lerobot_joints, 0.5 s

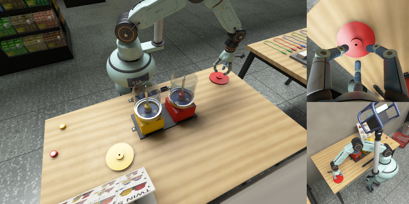R joints -67 54 80 -10 44 135, 213 549 76, 1 -1 -100, 49 -87 2, 49, tips 0 -34 146, 28 16 146, -28 16 146. Torso joints 291. Base. Camera 793 -185 718, -61 24 -76, 39 92 -3
{"j1.pos": -66.8, "j2.pos": 53.9, "j3.pos": 80.0, "j4.pos": -10.0, "j5.pos": 44.3, "j6.pos": 134.7, "grip.pos": 35, "thumb_x.pos": 0.0, "thumb_y.pos": -33.9, "thumb_z.pos": 146.3, "index_x.pos": 27.7, "index_y.pos": 15.9, "index_z.pos": 146.5, "middle_x.pos": -28.1, "middle_y.pos": 16.1, "middle_z.pos": 146.4, "t1.pos": 290.7, "forward.pos": 0.0, "left.pos": 0.0, "turn_left.pos": 0.0}

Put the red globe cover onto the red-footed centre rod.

{"j1.pos": -66.8, "j2.pos": 55.4, "j3.pos": 79.4, "j4.pos": -10.0, "j5.pos": 42.8, "j6.pos": 134.5, "grip.pos": 37, "thumb_x.pos": 0.0, "thumb_y.pos": -34.6, "thumb_z.pos": 146.7, "index_x.pos": 29.9, "index_y.pos": 17.1, "index_z.pos": 146.7, "middle_x.pos": -29.6, "middle_y.pos": 17.3, "middle_z.pos": 147.1, "t1.pos": 290.7, "forward.pos": 0.1, "left.pos": 0.0, "turn_left.pos": 0.0}
